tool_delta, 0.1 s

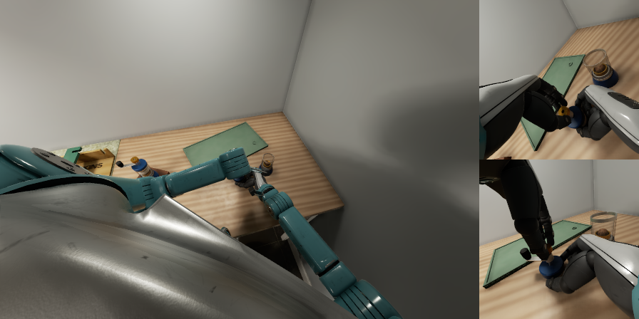R 2 589 335, -77 58 28, 35 0 94, 21, tips 14 21 124, 14 69 125, 6 45 63. L -4 526 336, 0 100 0, 7 0 -100, 19, tips 15 -27 124, 24 -59 126, 6 -62 125. Base. Head 30 54. Camera 606, 0 81 59, 100 0 0

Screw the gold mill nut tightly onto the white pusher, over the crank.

R500500501500500500485t502524494i504477493m500500500 L499501501500501544497t501496500i500502500m501502500 B500500500
